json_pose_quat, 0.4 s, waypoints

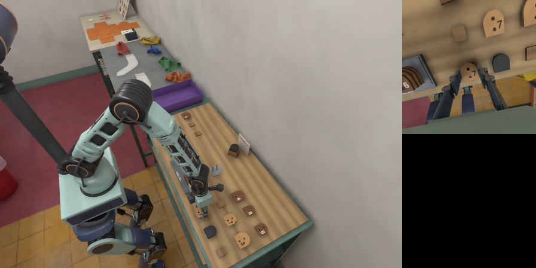R 374 -222 53, 0 0 -100, 0 -100 0, 46. Base. Camera 216 -611 995, 28 62 -73, 90 -44 -3
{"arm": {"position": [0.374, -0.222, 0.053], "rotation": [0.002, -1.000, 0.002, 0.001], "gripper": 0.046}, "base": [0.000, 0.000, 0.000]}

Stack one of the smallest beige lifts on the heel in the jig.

{"arm": {"position": [0.390, -0.161, 0.096], "gripper": 0.043}}
